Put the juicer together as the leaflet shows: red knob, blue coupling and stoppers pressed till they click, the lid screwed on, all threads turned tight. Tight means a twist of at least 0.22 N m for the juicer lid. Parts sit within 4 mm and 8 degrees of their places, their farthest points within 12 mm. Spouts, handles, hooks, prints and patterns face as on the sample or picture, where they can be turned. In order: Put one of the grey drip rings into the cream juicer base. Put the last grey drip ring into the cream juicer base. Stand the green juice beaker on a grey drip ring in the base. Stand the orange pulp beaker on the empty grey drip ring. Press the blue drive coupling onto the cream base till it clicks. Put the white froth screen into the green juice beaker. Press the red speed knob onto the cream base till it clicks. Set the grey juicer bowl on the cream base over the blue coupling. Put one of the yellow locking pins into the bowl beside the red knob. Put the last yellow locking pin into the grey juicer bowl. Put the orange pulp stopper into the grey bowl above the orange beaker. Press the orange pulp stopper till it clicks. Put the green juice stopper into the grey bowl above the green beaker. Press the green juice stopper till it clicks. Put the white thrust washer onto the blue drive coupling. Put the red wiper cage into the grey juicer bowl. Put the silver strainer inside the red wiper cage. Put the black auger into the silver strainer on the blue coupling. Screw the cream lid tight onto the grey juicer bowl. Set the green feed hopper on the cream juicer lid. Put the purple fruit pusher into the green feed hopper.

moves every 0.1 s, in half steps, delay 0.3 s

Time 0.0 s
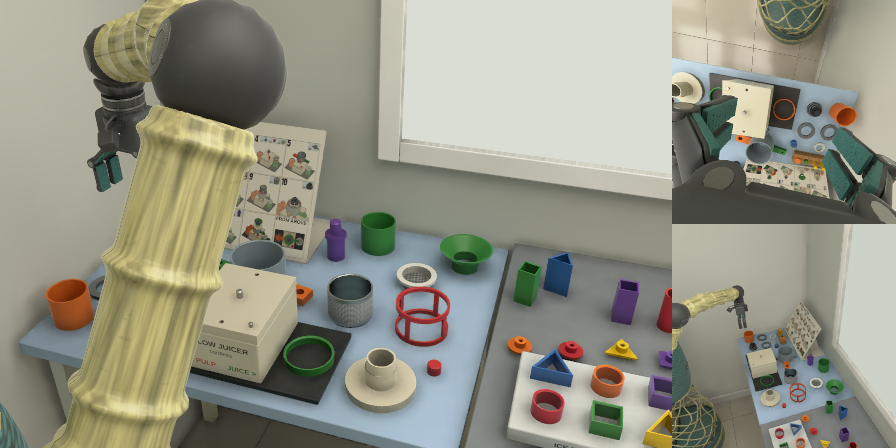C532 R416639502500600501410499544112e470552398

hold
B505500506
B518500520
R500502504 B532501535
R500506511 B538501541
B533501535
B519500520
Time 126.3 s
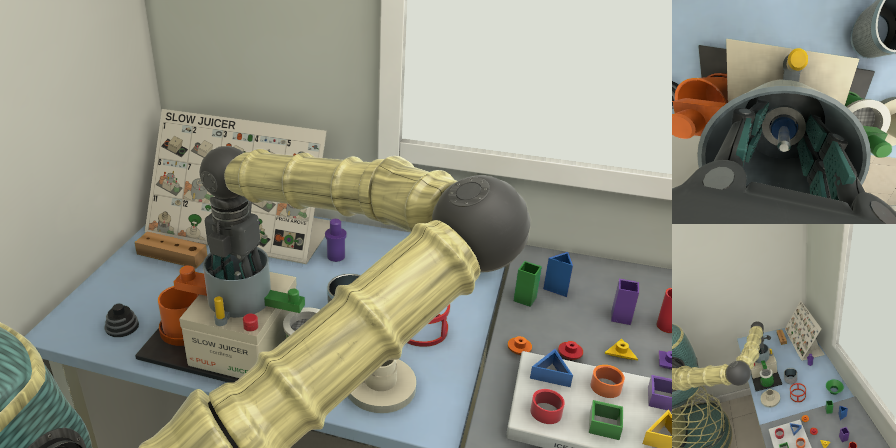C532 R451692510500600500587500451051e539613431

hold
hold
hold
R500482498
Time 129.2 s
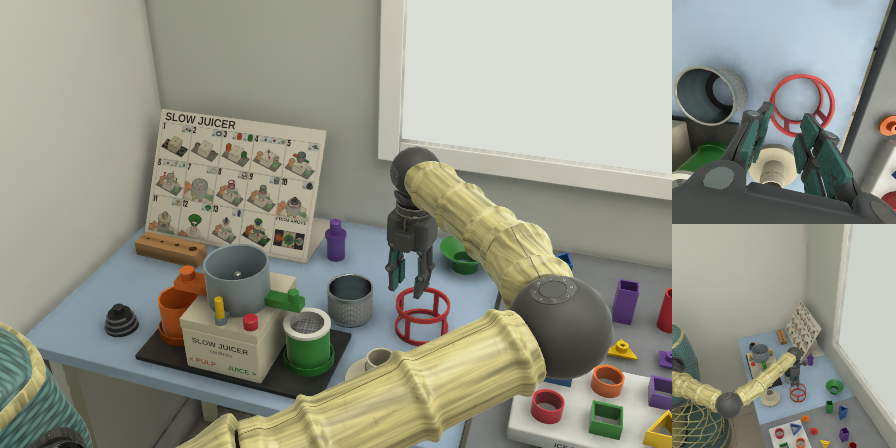C532 R530700522499600500587501450038e558632405

hold
hold
hold
hold
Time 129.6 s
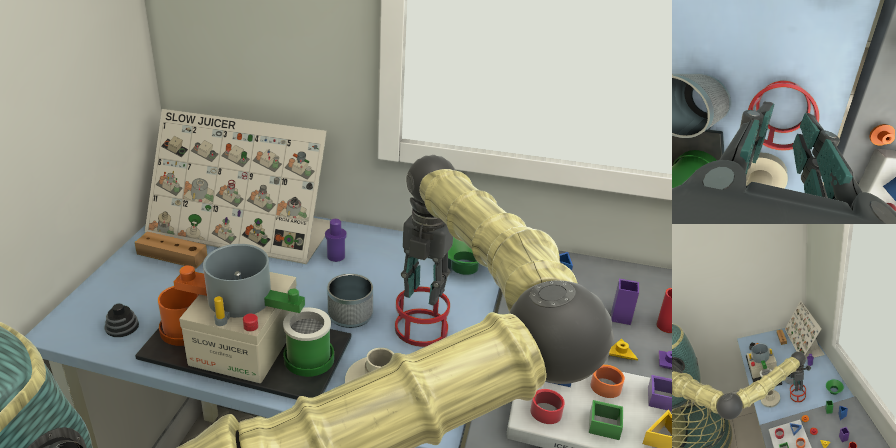C532 R537705523500600500587500450038e558633405

R498498500
hold
R498498500
hold
R498498500
R498500500
R498510499
R498522499
R498538499e504520501
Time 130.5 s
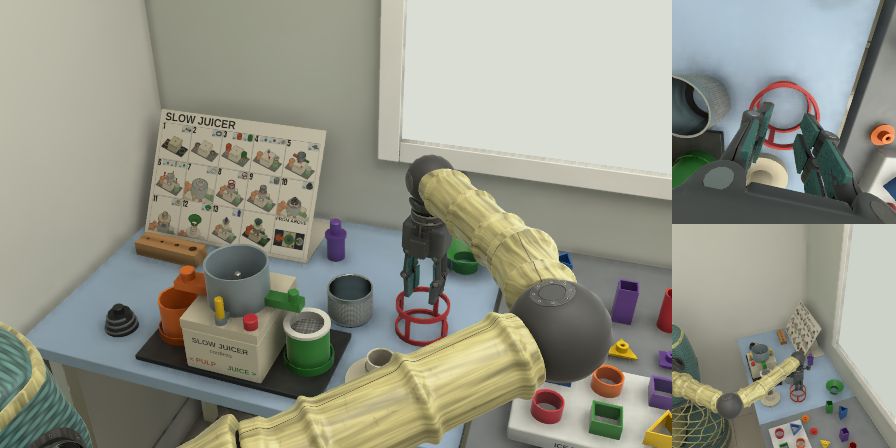C532 R537704523500600500587500450038e558633405

R498548500
R500542500
R500528500500500500523
R498512499
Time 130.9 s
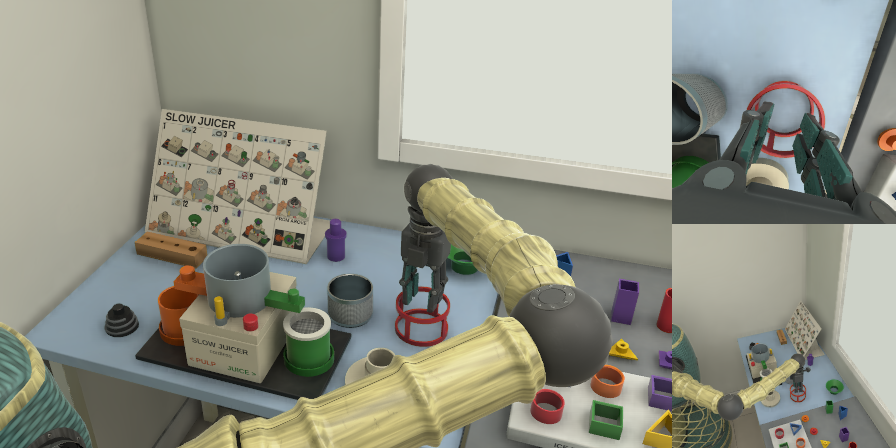C532 R537710523500600500587500450038e558635406

hold
R498498500
hold
hold
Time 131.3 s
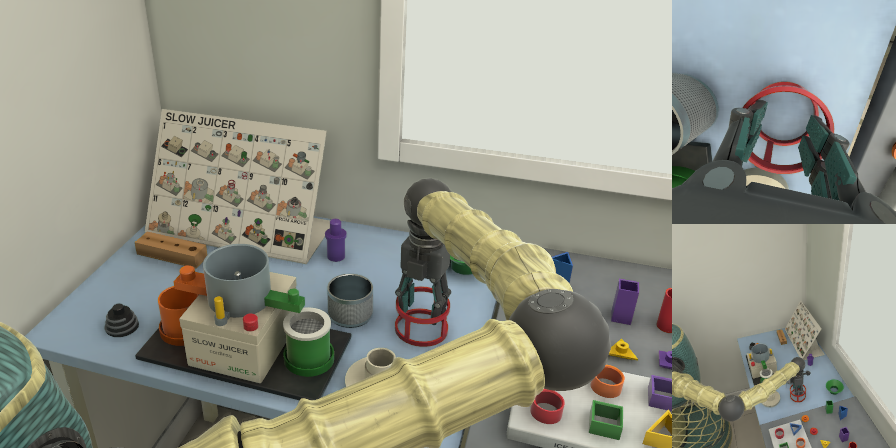C532 R537716523500600500587500450058e559638407

R500480500
R496458499
R477432498e498480492
R453418493
R434414492500500500500
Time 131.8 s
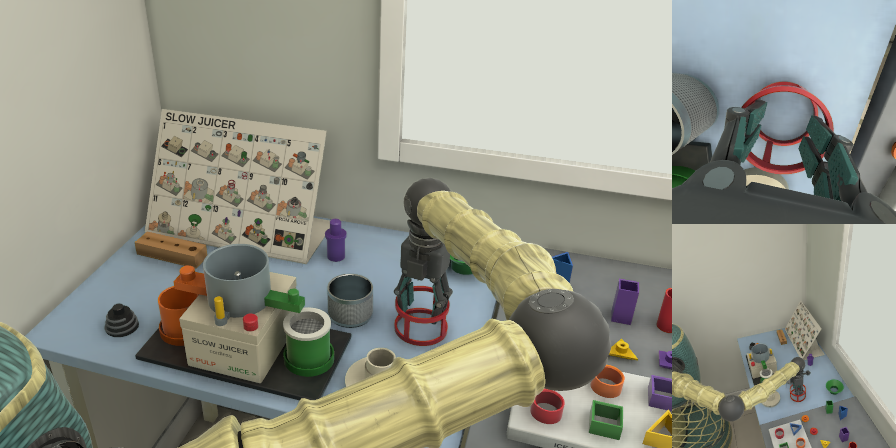C532 R537715523500600500587500450059e559637406

R425420490
R421422489e487464505
R421420489e487468507
R422422487
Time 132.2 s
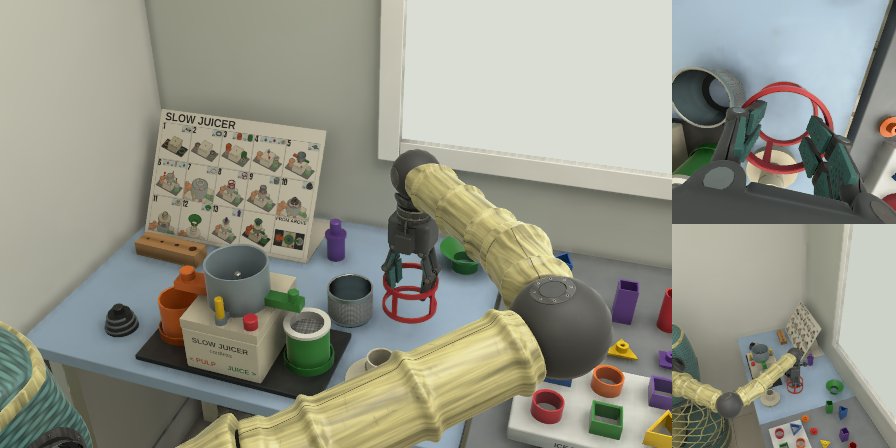C532 R528699522500600500587500450059e557631405

R421422489
R421422489
R421422489e477460516
R421424489e476462519
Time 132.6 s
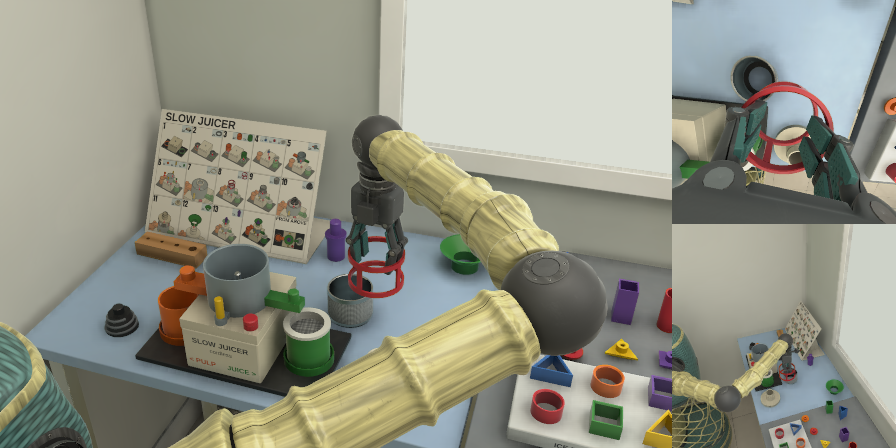C532 R512682519500600500587500450059e555623407

R417428488e474460519
R408440486e471460524
R400456486e470462528
R395478486e469468533
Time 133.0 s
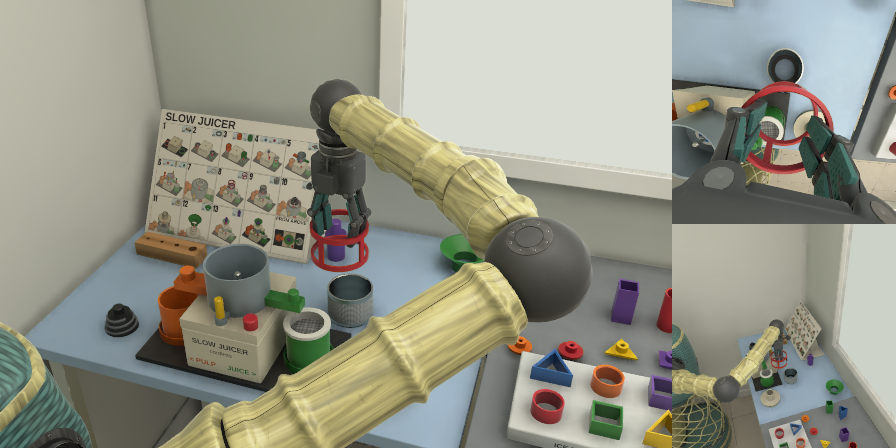C532 R495665516500600500587500450059e550613410

R393498486e466472538
R395514486e467478539
R400524486e469484541
R423526489e475490533
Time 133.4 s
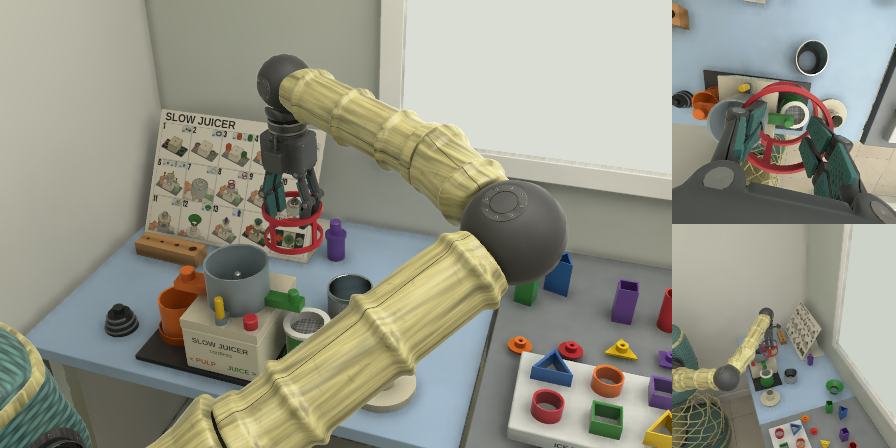C532 R473656513500600500587500450059e543605416

R450520492e485496522
R478512495
hold
hold
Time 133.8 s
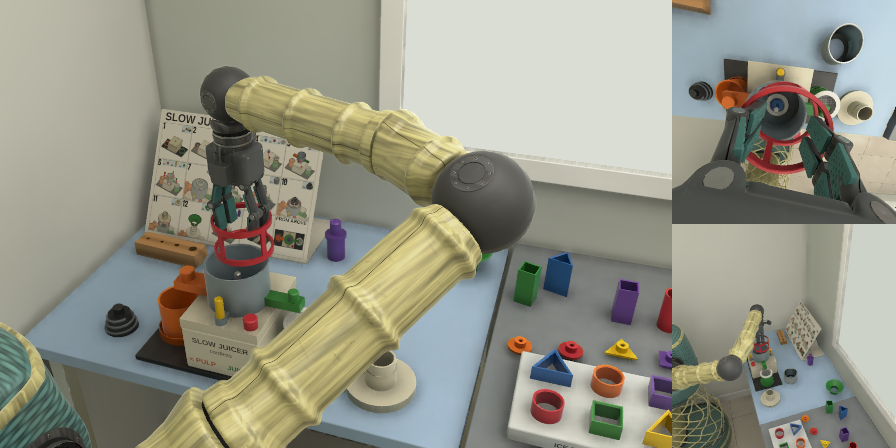C532 R453660511500600500587500450059e536601424

hold
hold
hold
hold
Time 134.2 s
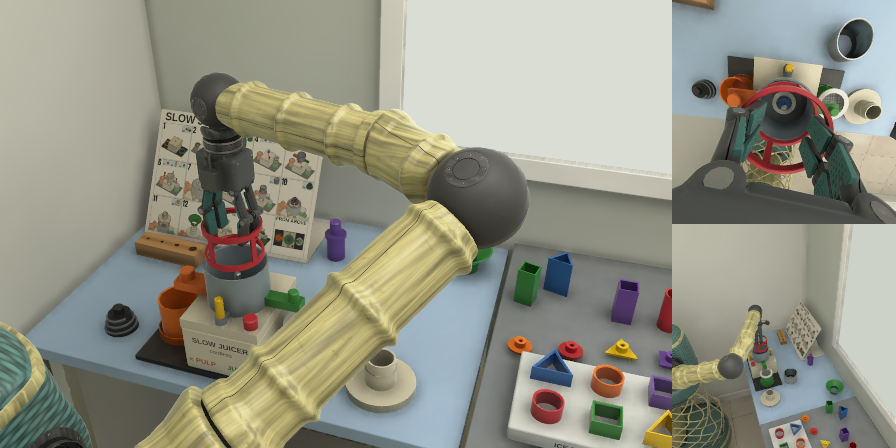C532 R450661510500600500587500450059e535601425

R500500500
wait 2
R500510498
R499520496
R500526498
R500530498
R500540498
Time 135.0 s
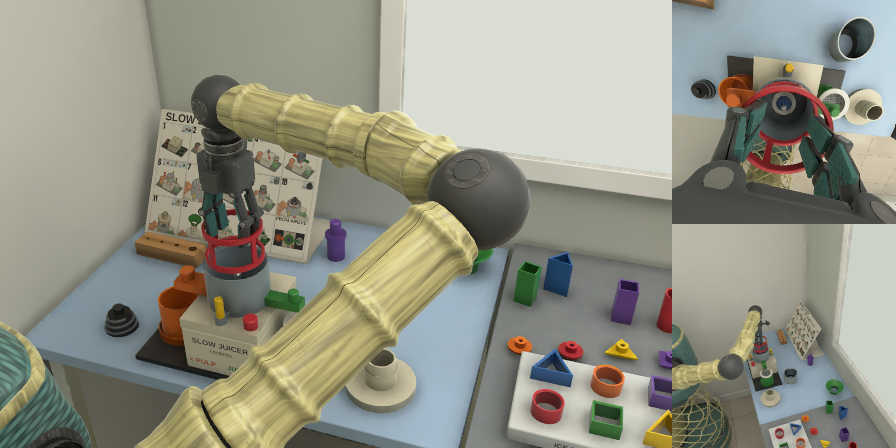C532 R450663510500600500587500450059e536601425

R500550500e506522509
R500556500e507526513
R498556500e507524511
R498544500e504518509
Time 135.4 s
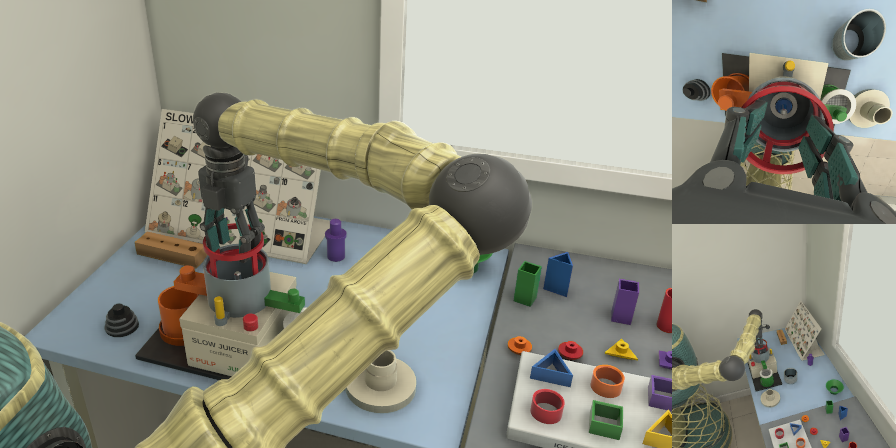C532 R451671510500600500587500450059e536603426

R500532500
R500518500
hold
hold
